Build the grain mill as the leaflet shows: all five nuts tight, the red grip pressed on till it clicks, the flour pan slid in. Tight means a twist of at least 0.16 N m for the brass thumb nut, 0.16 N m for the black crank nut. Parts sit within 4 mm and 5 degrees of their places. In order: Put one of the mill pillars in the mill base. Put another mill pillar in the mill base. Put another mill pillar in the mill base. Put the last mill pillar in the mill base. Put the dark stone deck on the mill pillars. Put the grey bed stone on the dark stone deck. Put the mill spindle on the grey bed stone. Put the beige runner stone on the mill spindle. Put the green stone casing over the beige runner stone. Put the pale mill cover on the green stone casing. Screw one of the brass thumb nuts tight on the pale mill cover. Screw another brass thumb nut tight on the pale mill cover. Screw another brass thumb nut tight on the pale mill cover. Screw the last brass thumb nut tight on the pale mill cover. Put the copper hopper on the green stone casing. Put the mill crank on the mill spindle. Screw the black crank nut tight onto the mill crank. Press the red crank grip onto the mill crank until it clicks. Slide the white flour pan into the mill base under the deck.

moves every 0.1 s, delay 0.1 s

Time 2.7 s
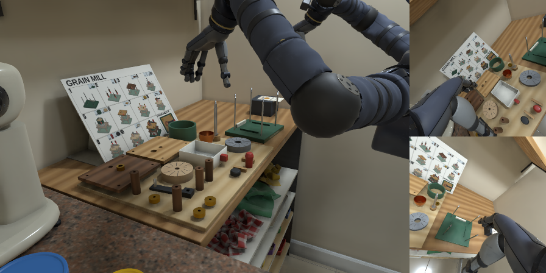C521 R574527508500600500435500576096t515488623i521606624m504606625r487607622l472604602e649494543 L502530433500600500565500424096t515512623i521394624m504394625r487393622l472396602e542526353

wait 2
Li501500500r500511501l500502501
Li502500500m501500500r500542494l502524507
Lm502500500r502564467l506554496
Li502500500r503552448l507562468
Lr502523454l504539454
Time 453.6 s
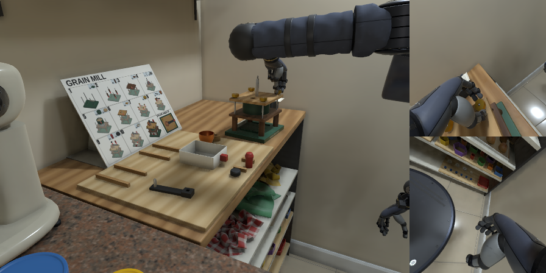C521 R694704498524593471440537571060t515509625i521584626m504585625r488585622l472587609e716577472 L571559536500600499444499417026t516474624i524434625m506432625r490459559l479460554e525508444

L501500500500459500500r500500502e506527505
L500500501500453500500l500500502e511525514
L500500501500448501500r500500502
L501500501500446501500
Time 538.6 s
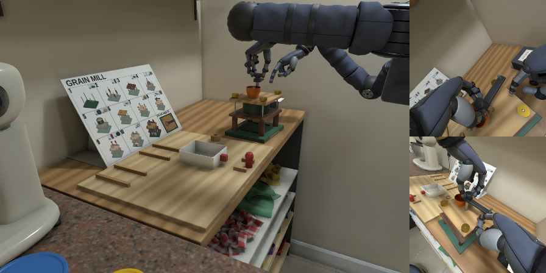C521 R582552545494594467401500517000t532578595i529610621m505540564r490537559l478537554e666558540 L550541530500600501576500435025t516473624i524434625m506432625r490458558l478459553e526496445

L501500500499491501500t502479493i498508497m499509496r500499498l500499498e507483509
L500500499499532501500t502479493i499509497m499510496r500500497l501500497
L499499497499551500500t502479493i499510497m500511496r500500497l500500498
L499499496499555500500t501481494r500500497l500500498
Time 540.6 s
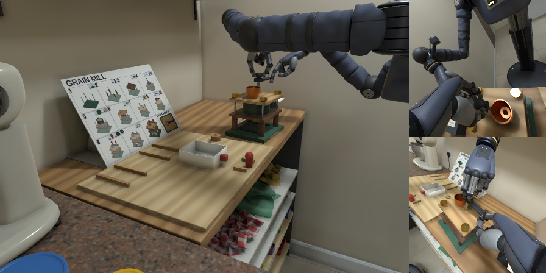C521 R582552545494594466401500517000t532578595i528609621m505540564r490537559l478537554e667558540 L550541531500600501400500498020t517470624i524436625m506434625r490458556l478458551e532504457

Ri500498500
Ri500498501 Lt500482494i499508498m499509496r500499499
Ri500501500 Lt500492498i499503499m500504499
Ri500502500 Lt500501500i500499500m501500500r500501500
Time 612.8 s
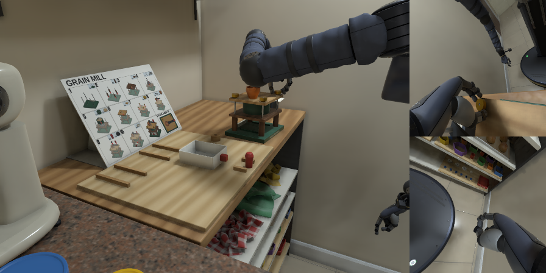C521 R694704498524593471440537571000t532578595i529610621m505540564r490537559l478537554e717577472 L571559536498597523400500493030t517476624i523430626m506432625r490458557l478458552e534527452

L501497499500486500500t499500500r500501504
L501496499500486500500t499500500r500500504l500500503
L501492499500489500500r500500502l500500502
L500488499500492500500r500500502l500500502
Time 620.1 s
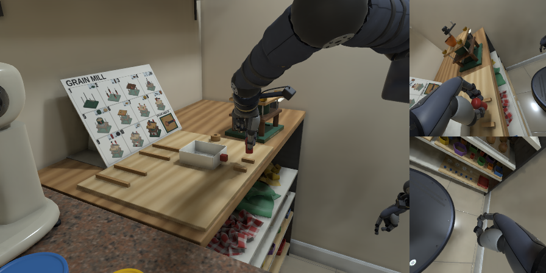C521 R694704498524593472440537571000t532578595i529610621m505540564r490537559l478537554e717577473 L531579446500600500483500401014t515468624i523440625m506438626r490458556l478458551e539494354

L502481503e505497494
L504470509500497500500
L508463517500496500500
L513464527500496500500
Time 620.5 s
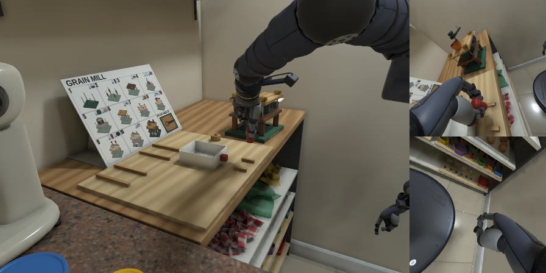C521 R694704498524593472440537571000t532578595i529610621m505540564r490537559l478537554e717577473 L532569449500600500487500401014t515468624i523440625m506438626r490458556l478458551e541493353

L517469537500496500500
L518475542500496500500
L518479544500496500500
L518481545500496499500
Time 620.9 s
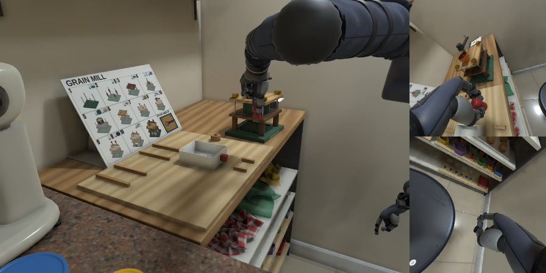C521 R694704498524593472440537571000t532578595i529610621m505540564r490537559l478537554e717577473 L539556465500600499492499400014t515468624i523440625m506438626r490458556l478458551e535501360

L518481546500496500500
L518481547500497500500
L517482547500497500500e483520564
L516482547500496500500e487511563
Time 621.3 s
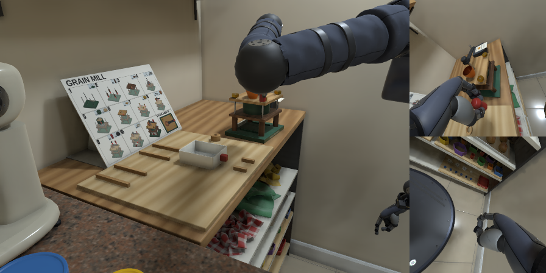C521 R694704498524593472440537571000t532578595i529610621m505540564r490537559l478537554e717577473 L547548485500600499498499400014t515468624i523440625m506438626r490458556l478458551e524516383

L515482547501496500500
L515481547501497500500
L515481546500497500500
L514479546500496501500
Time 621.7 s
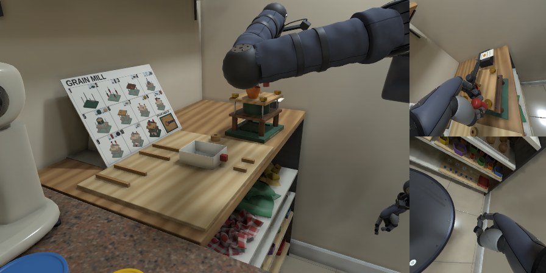C521 R694704498524593472440537571000t532578595i529610621m505540564r490537559l478537554e717577473 L553540506501600500503499400014t515468624i523440625m506438626r490458556l478458551e520519410

L513478545500497501500
L512477545501497500500t500487496i499506498m500509496r500499499
L512475544501497500500t500486496m500510496
L512474544501497500500t500485495i499507497
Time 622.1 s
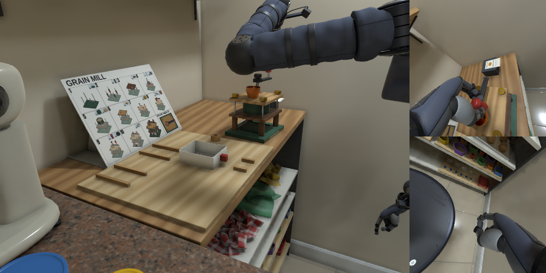C521 R694704498524593471440537571000t532578595i529610621m505540564r490537559l478537554e717577473 L559530526501600499508499400014t515468624i523440625m506438626r490457556l478458551e523516435

L511477544500497500500t500483494m500511495
L511489542500496500500t501482494i499507497
L510501537501495501500
L505510523501495501500
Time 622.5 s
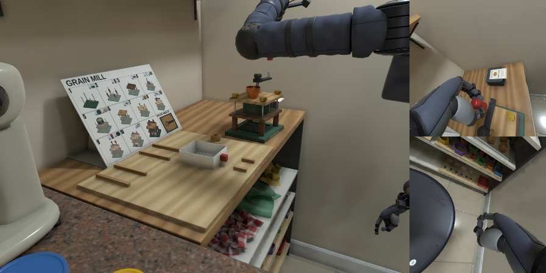C521 R694704498524593471440537571000t532578595i529610621m505540564r490537559l478537554e717577473 L563523542501600498513498401013t514468624i523441624m506438625r490457556l478458551e531508454

L501514509501496500500
L499511501
Le498501497
hold
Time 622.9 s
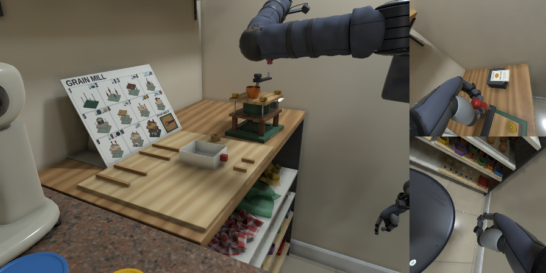C521 R694704498524593472440537571000t532578595i529610621m505540564r490537559l478537554e717577473 L564528549501600499518499402013t514468624i523441624m506438625r490457556l478458551e534510459

hold
hold
hold
L500506500
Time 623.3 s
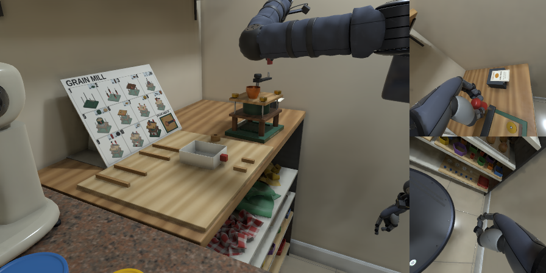C521 R694704498524593471440537571000t532578595i529610621m505540564r490537559l478537554e717577473 L565528549500600499518499402013t514468624i523441624m506438625r490457556l478458551e534509458

L500512500
L501514501
L501512501
L500510501
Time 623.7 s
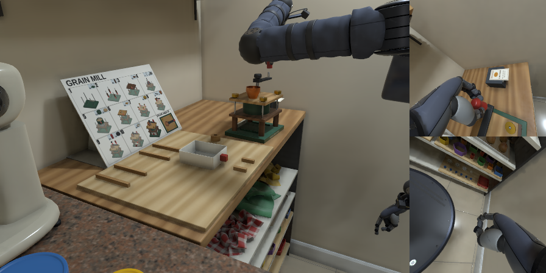C521 R694704498524593472440537571000t532578595i529610621m505540564r490537559l478537554e717577473 L565533549500600499518499402013t514468624i523441624m506438625r490457556l478458551e534512458

L500508500
L500507499
L500506499
L499503500
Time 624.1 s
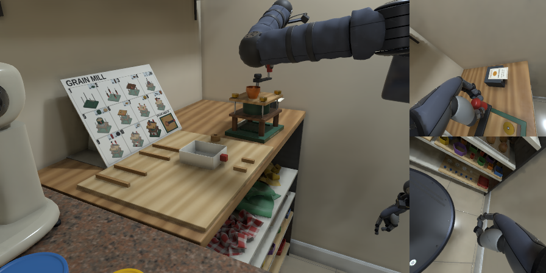C521 R694704498524593472440537571000t532578595i529610621m505540564r490537559l478537554e717577473 L565536549501600500518500402013t514468624i523441624m506438625r490457556l478458551e534514457

hold
L500500500
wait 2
L500501500
L499502501
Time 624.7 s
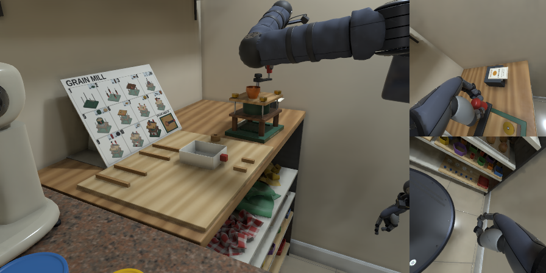C521 R694704498524593472440537571000t532578595i529610621m505540564r490537559l478537554e717577473 L565536549500600500518499402013t514468624i523441624m506438625r490457556l478458551e534514457

L499501500
L499501499
hold
L500501498
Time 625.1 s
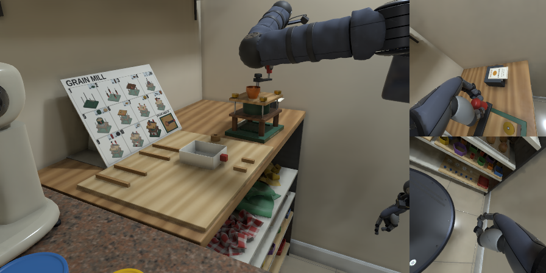C521 R694704498524593471440537571000t532578595i529610621m505540564r490537559l478537554e717577473 L565537549500600500518500402013t514468624i523441624m507438625r490457556l478458551e534515457

L501501499
L501501500t502482494i499506498
hold
L501500501
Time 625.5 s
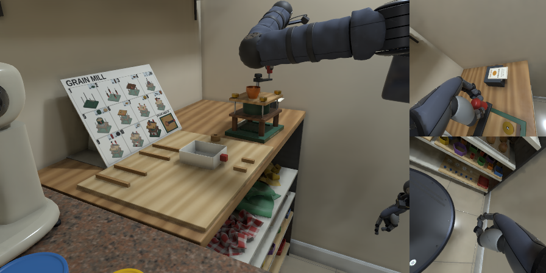C521 R694704498524593472440537571000t532578595i529610621m505540564r490537559l478537554e717577473 L565537549500600500518500402013t514468624i523441624m507438625r490457556l478458551e534515457

L500500502
hold
L499501501
L498501500
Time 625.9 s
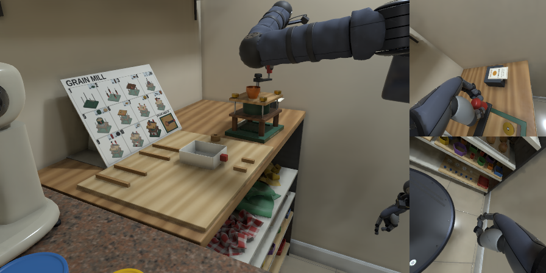C521 R694704498524593472440537571000t532578595i529610621m505540564r490537559l478537554e717577473 L565537549500600499518499402013t515468624i523441624m506438625r490457556l478458551e534515457

hold
L499501499
L500502499
hold
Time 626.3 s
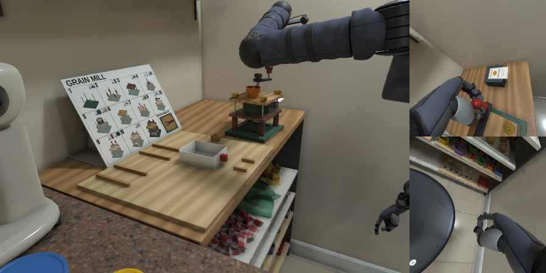C521 R694704498524593472440537571000t532578595i529610621m505540564r490537559l478537554e717577473 L564537549500600500518500402013t515468624i523441624m506438625r490457556l478458551e534515457

L500502500
L500502500
hold
hold
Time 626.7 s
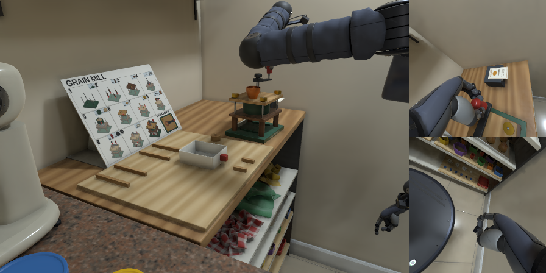C521 R694704498524593472440537571000t532578595i529610621m505540564r490537559l478537554e717577473 L565537549500600500518500402013t515468624i523441624m506438625r490457556l478458551e534515457

L500499500
L500496500500500501500
L500494500500500502500
L500493500500500503500
L501493500500500504500
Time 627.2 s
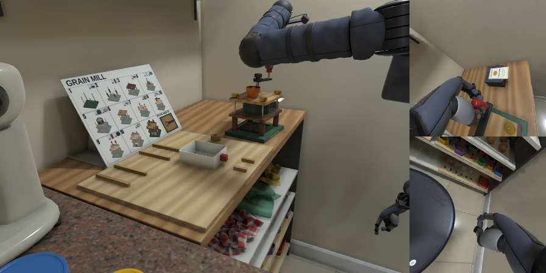C521 R694704498524593472440537571000t532578595i529610621m505540564r490537559l478537554e717577473 L565536549499600500518500402013t515468624i523441624m506438625r490457556l478458551e534514457

L501495500500500504500
hold
hold
hold
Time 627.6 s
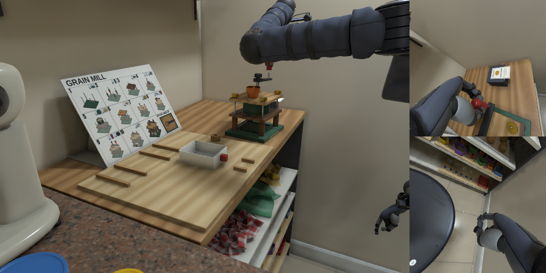C521 R694704498524593471440537571000t532578595i529610621m505540564r490537559l478537554e717577473 L565534549494600499518501402013t515468624i523441624m506438625r490457556l478458551e534512458

L500501501
L501502502
L501503502
L501503502
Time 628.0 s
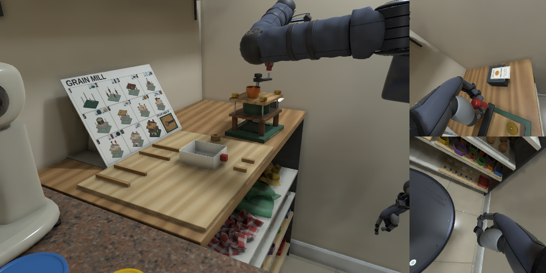C521 R694704498524593472440537571000t532578595i529610621m505540564r490537559l478537554e717577473 L565534550494600500518501402013t515468624i523441624m506438625r490457556l478458551e535512459

L500504501
L500504500
L500505500
L500505500m499512494
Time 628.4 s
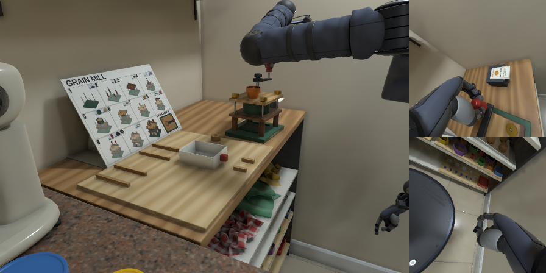C521 R694704498524593471440537571000t532578595i529610621m505540564r490537559l478537554e717577473 L565536550494600499518501402013t515468624i523441624m506438625r490457556l478458551e535513459

L500505500
L500505500
hold
hold
